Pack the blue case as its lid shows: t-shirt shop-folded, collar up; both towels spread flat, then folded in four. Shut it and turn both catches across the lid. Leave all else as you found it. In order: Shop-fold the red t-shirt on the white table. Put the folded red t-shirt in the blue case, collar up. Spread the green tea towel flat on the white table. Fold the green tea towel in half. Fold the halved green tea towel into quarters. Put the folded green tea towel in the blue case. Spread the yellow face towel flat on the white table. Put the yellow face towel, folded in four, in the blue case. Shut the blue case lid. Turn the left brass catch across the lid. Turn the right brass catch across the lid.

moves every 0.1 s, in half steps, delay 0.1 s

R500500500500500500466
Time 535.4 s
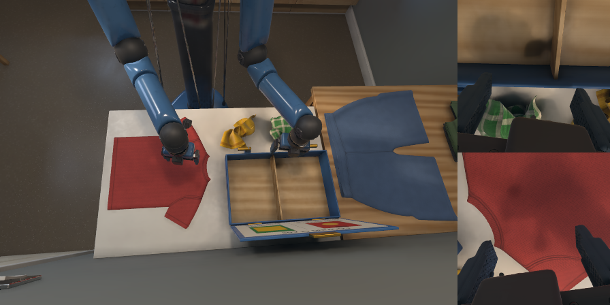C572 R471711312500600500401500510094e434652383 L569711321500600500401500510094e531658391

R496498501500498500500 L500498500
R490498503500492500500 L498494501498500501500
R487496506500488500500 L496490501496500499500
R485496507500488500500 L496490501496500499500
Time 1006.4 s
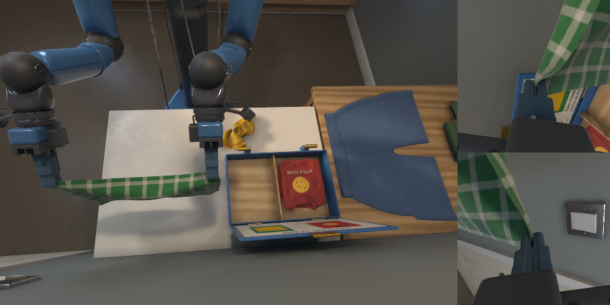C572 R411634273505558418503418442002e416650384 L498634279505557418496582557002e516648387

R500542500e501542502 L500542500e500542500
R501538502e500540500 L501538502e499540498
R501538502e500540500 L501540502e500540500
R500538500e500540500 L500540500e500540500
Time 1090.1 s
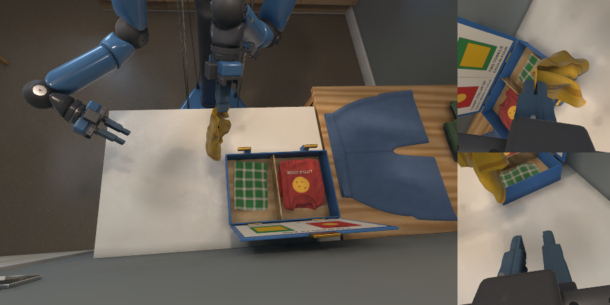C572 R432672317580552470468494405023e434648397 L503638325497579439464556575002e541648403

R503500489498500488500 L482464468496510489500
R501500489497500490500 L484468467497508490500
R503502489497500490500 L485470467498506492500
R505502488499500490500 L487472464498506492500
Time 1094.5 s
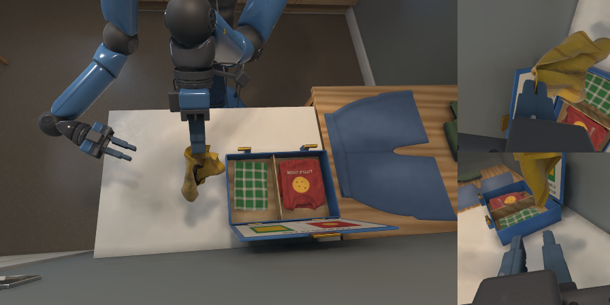C572 R438674305593521469468500405023e428644387 L491614288504574433495567574002e520628372

hold
hold
hold
R504496501502504499500
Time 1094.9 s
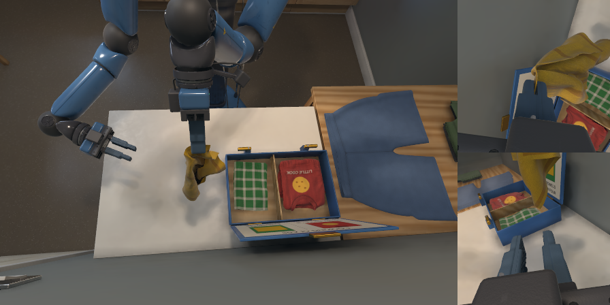C572 R438674305593521469468500405023e428644387 L491614288504574433495567574002e520628372

R509492501503506501500
R513490502501508502500
R513490502501512502500
R515490502501514504500
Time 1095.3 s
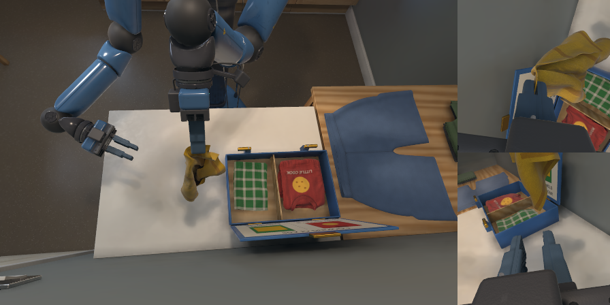C572 R440672305591522464463500407023e431646391 L491614288504574433495567574002e520628372

R518488503501514504500
R520486502503516501500
R521486502503518501500
R523484501503518503500
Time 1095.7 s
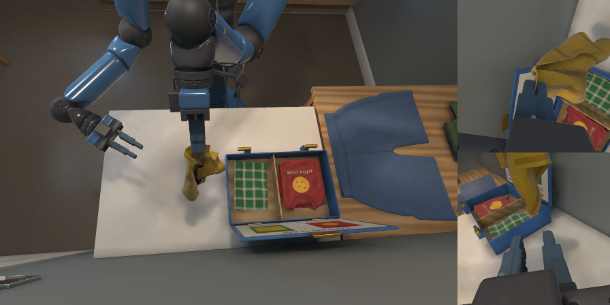C572 R444670305585525454452501412023e436649398 L491614288504574433495567574002e520628372

R523484499501518504500
R525484499501520504500
R527484500504522505500
R527486500504524505500
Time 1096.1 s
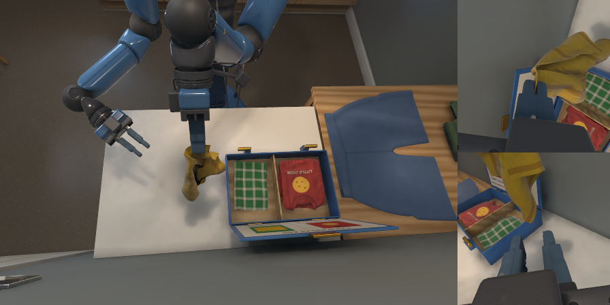C572 R449666305577529442440501420023e443651407 L491614288504574433495567574002e520628372

R529486499503524503500
R529486499503524503500
R529488499501524504500
R531488499501524504500
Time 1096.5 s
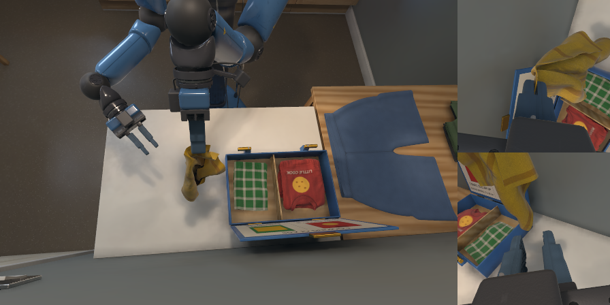C572 R456663305564533430426501433023e449651418 L491614288504574433495567574002e520628372

R531488499501526502500
R529488497498526501500
R530490495497526499500
R529490493497526499500
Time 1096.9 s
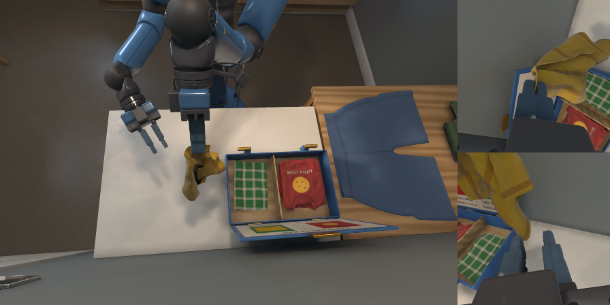C572 R462661304548534419414499449023e451650428 L491614288504574433495567574002e520628372

R529490493497526499500
R527490494496524499500
R527492494496522499500
R527494492497522499500
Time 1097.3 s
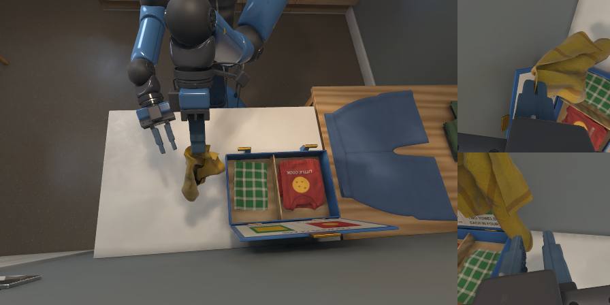C572 R468659302532531411406499466023e448649434 L491614288504574433495567574002e520628372

R527494492497522499500
R524494490497520499500
R522494491497518499500
R520496492500518500500
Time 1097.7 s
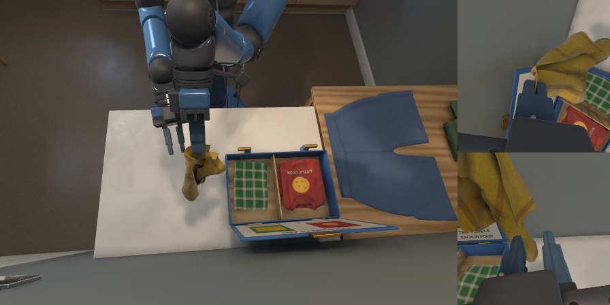C572 R474658300518529406402499481023e443649433 L491614288504574433495567574002e520628372

R518496492500516500500
R515496493497514499500
R513496494497514499500
R513498496500512500500
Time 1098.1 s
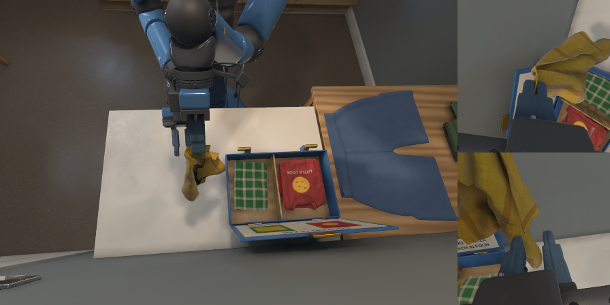C572 R478657299508528404400500492023e442650428 L491614288504574433495567574002e520628372

R511500496500508500500
hold
R502498499500502500500
hold
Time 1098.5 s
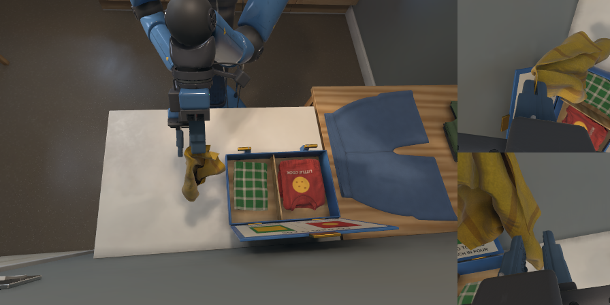C572 R480657298503528404400500497023e442650425 L491614288504574433495567574002e520628372

hold
R496502501500496500505
R494502500497494499500 L500500500499498498500
R492502500497492499500 L500500500499496498500
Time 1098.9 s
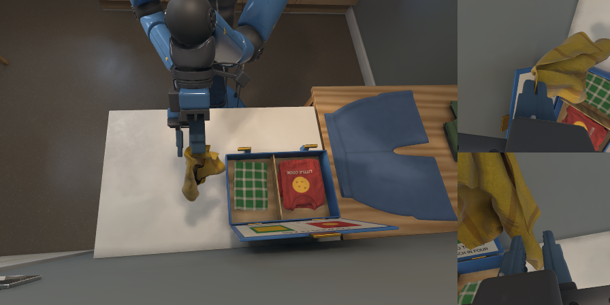C572 R480657298504528404400500496023e442650425 L491614288504574433495567574002e520628372

R492502502500490500500 L498498501500494500500
R492502500500488500500 L498498501500494500500
R492502500498486501500 L500500500498494501500
R490504501498484501500 L500500500498494501500
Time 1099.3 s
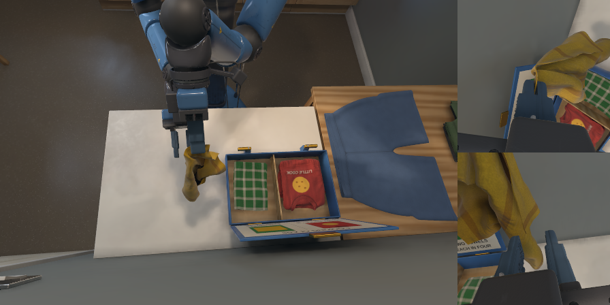C572 R478657298512527404401500488028e442650428 L491613288507574433492567574002e519628372

R490504501497484499500 L501500502499494498500
R490502501497484499500 L501498502499492498500
R488504502497482499500 L500500500498492501500
R488508502497480499500 L498500501498492501500
